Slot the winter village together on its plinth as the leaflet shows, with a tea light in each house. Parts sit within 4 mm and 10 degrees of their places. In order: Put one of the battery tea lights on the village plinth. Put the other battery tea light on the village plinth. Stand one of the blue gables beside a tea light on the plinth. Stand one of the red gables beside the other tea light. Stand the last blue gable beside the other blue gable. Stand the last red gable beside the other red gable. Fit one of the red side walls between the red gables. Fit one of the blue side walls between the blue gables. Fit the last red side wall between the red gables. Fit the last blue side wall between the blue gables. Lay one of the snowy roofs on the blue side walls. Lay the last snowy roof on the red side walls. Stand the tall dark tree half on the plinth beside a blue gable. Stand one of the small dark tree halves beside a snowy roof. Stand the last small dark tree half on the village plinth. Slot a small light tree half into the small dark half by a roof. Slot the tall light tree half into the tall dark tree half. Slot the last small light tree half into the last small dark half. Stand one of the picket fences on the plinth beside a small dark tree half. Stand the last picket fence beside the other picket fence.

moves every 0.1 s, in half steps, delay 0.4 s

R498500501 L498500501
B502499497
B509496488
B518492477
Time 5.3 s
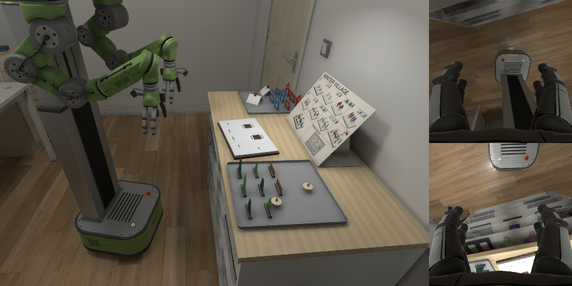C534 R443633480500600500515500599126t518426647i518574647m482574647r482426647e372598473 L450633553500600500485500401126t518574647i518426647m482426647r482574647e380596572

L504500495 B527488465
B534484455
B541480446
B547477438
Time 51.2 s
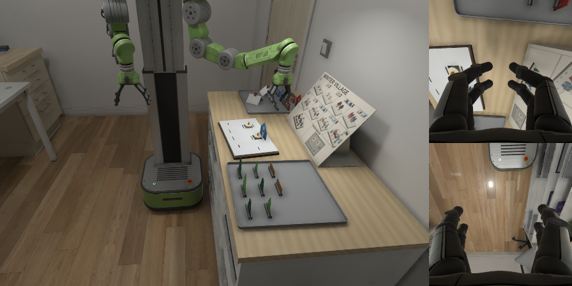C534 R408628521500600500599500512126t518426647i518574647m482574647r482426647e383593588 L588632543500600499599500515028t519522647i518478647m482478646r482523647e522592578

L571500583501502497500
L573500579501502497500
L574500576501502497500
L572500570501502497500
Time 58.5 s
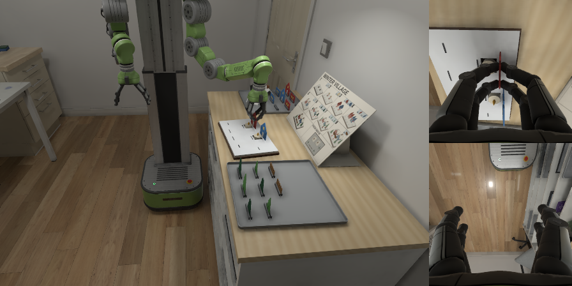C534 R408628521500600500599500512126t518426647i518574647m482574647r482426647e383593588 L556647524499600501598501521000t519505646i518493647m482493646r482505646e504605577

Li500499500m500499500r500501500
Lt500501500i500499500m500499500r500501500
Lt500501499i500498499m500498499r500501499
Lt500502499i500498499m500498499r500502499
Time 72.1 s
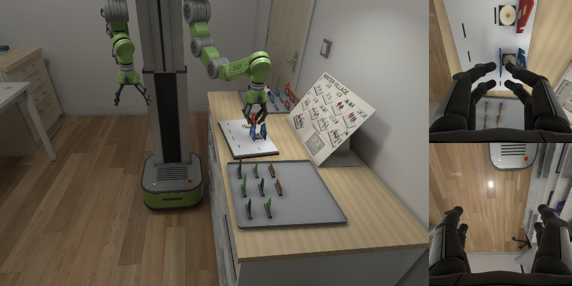C534 R408628521500600500599500512126t518426647i518574647m482574647r482426647e383593588 L550634496503600500598497520015t518515647i518485646m482485646r482516647e509597557

L497498502
hold
hold
B496500500
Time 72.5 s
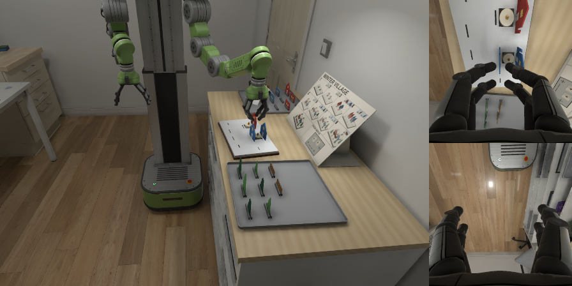C534 R408628521500600500599500512126t518426647i518574647m482574647r482426647e383593588 L550631496503600500598497520015t518515647i518485646m482485646r482516647e509595557

B485500500
B474501500
B472501500
B481500500
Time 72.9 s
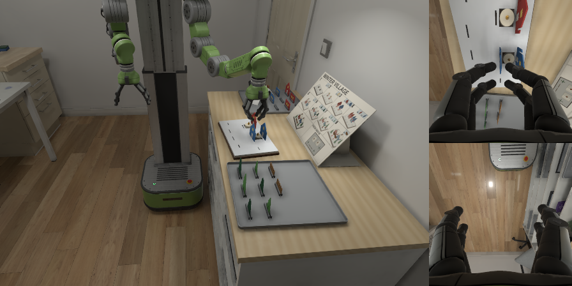C534 R408628521500600500599500512126t518426647i518574647m482574647r482426647e383593588 L550631496503600500598497520015t518515647i518485646m482485646r482516647e509595557

hold
hold
hold
hold
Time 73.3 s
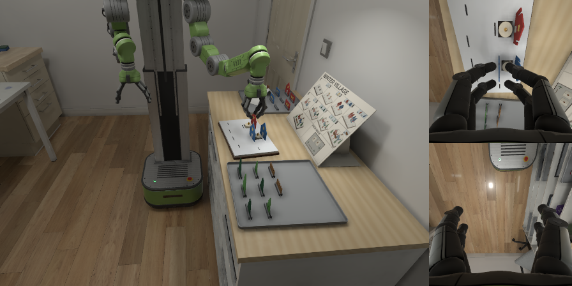C534 R407628530500600500599500512126t518426647i518574647m482574647r482426647e381593598 L549631505503600501598497520015t518515647i518485646m482485646r482516647e508595566

hold
hold
hold
hold
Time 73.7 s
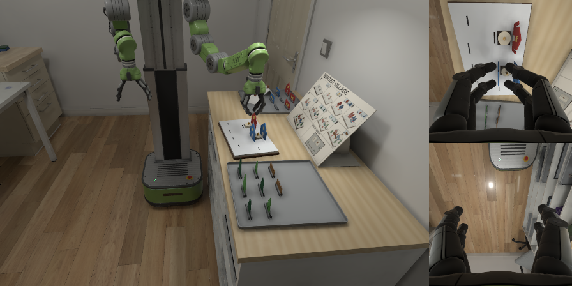C534 R407628531500600500599500512126t518426647i518574647m482574647r482426647e382593598 L549631507503600501598497520015t518515647i518485646m482485646r482516647e508595567

hold
hold
R499500498 L499500498
hold
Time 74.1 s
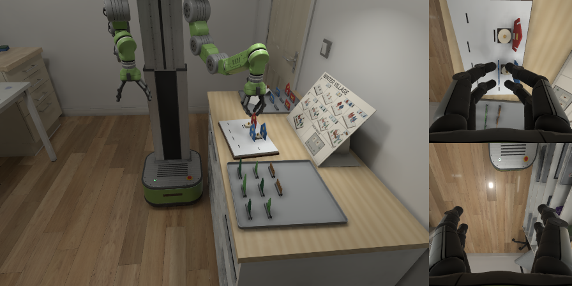C534 R407628532500600500599500512126t518426647i518574647m482574647r482426647e381593599 L549630507503600500598497520015t518515647i518485646m482485646r482516647e508595567

hold
hold
hold
hold
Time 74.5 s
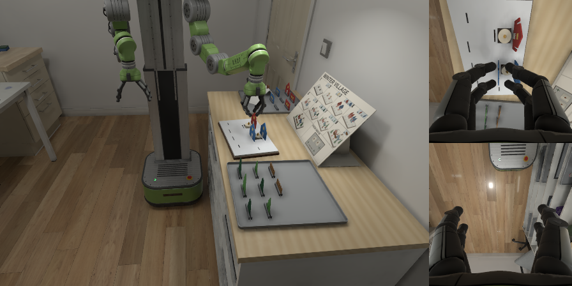C534 R407628531500600500599500512126t518426647i518574647m482574647r482426647e381593599 L549631506503600501598497520015t518515647i518485646m482485646r482516647e508594567

hold
hold
hold
hold
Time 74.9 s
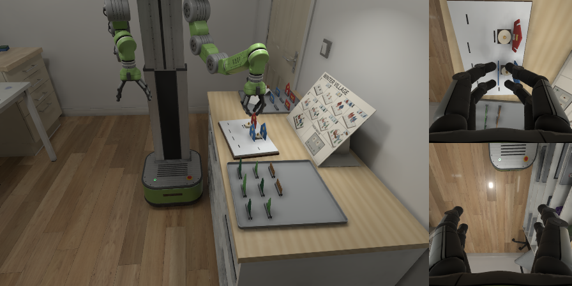C534 R407628532500600500599500512126t518426647i518574647m482574647r482426647e381593599 L549631507503600500598497520015t518515647i518485646m482485646r482516647e508595567

hold
hold
hold
hold
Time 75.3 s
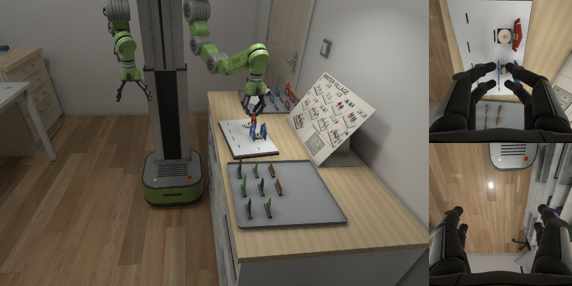C534 R407628531500600500599500512126t518426647i518574647m482574647r482426647e381593599 L549631507503600501598497520015t518515647i518485646m482485646r482516647e508595567

hold
L511498524t500503500i500497500m500497500r500503500
L525498548t500507500i500493500m500493500r500506500
L537500571500502500500r500506500
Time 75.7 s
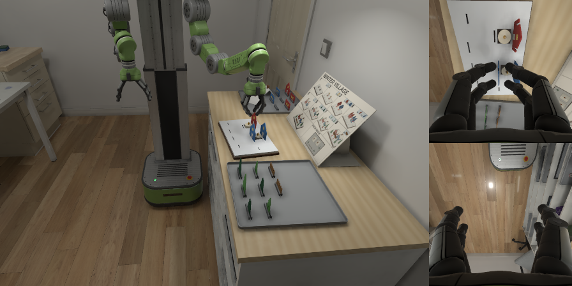C534 R407628532500600500599500512126t518426647i518574647m482574647r482426647e381593599 L549631507503600500598497520015t518515647i518485646m482485646r482516647e508595567

L547500586
L552500593m500498500
L554500594501502502500
L554500594
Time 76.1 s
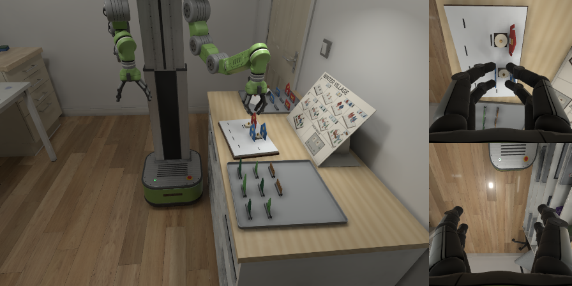C534 R407628531500600500599500512126t518426647i518574647m482574647r482426647e381593599 L551631510503600500598497520017t518517647i518484646m482484646r482517647e508595570

L553500595502502499500
L553500595502502499500
L553500595500502500500
L553500595
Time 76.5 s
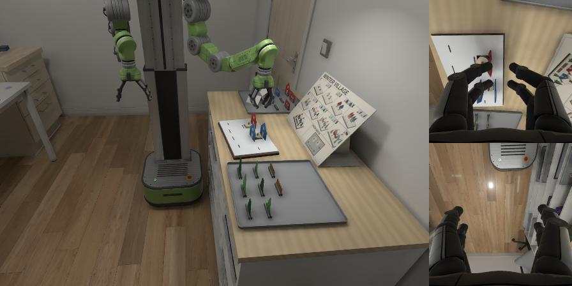C534 R407628532500600500599500512126t518426647i518574647m482574647r482426647e381593599 L563631531502600500598498518028t518522647i518478646m482478647r482522647e511596581

L553500595502502499500
L553500595
L553500595502502499500
L553500595500502500500
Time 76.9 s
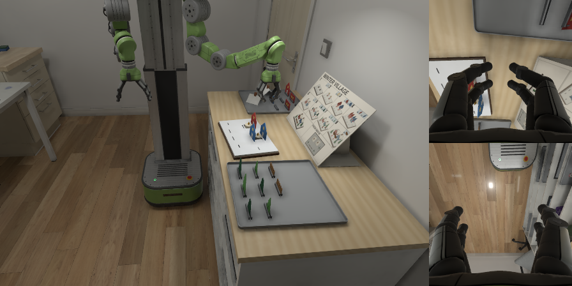C534 R407628532500600500599500512126t518426647i518574647m482574647r482426647e381593599 L575632551501600500599499517029t518522647i518478646m482478647r482522647e514596590

L551500596
L553498595502502499500
L551500596
L553498595502502499500
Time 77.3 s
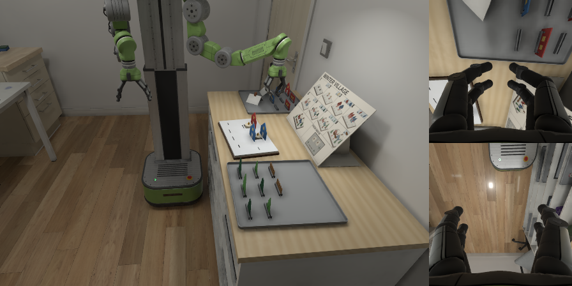C534 R407628532500600500599500512126t518426647i518574647m482574647r482426647e381593599 L588632571501600500599499515029t518522647i518478646m482478647r482522647e519595597

L553498595500502500500
L553500595
L553500595502502499500
L553498595
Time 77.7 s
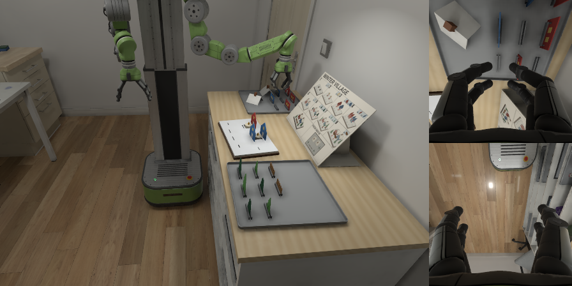C534 R407628532500600500599500512126t518426647i518574647m482574647r482426647e381593599 L600633592501600500599499514029t518522647i518478646m482478647r482522647e526593604

L550498591501502497500
L544500581
L538504568
L527508549
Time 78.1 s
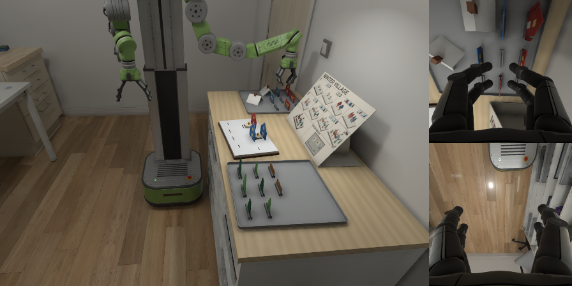C534 R407628532500600500599500512126t518426647i518574647m482574647r482426647e381593599 L612633612500600500599500512029t518522647i518478646m482478647r482522647e537588612

L516510532502500499500
L507506514
hold
L497498499
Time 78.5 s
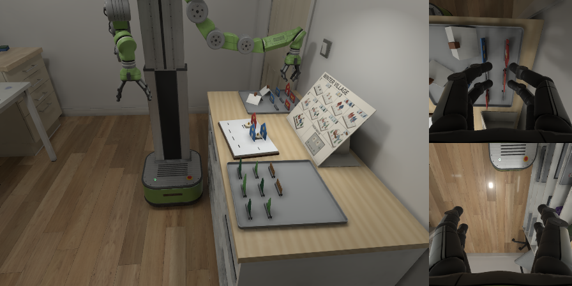C534 R407628532500600500599500512126t518426647i518574647m482574647r482426647e381593599 L622634630500600500599500511029t518522647i518478646m482478647r482522647e546581621

hold
L497502499t500497500i500502500m500503500r500497500
R498500501 L497518499t500495500i500505500m500505500r500495500
L497534499t500495500
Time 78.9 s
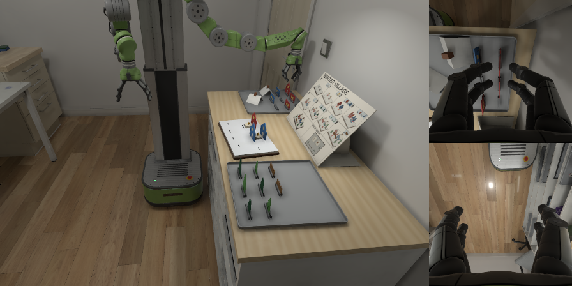C534 R407628532500600500599500512126t518426647i518574647m482574647r482426647e381593599 L625635634500600501599500511029t518522647i518478646m482478647r482522647e548579623

L497544499497500499500t500495500i500505500m500505500r500495500
L498546501t500495500i500505500m500505500r500495500
L498540501t500495500i500505500m500505500r500495500
L497526499t500495500i500505500m500505500r500495500
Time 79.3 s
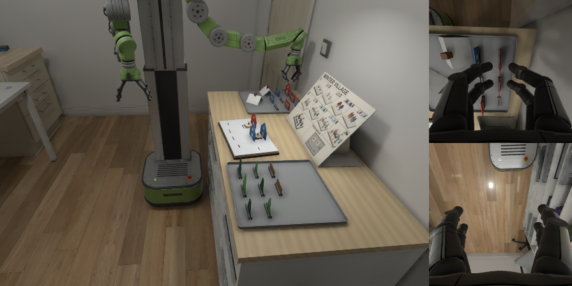C534 R407628532500600500599500512126t518426647i518574647m482574647r482426647e381593599 L625637634500600501599500511025t518520647i518479646m482480647r482520647e548580623

L497512499t500495500i500505500m500505500r500495500
Lt500495500i500505500m500505500r500495500
Lt500495500i500505500m500505500r500495500
Lt500495500i500505500m500505500r500495500
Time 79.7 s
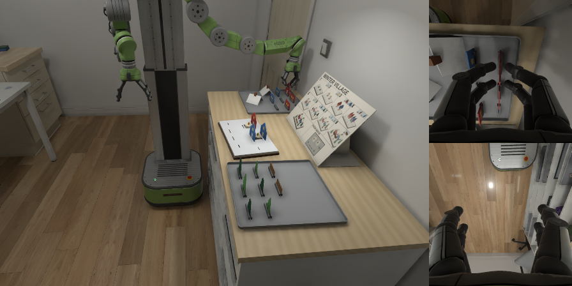C534 R407628532500600500599500512126t518426647i518574647m482574647r482426647e381593599 L625647634500600500599500511013t518514647i518485647m482485647r482514647e548583623

Lt500499500i500502500m500505500r500495500
Lt500491495i500514493m500514493r500487493
Lt500482489i500526484m500526484r500474484
Lt500475484i500535476m500535475r500465475
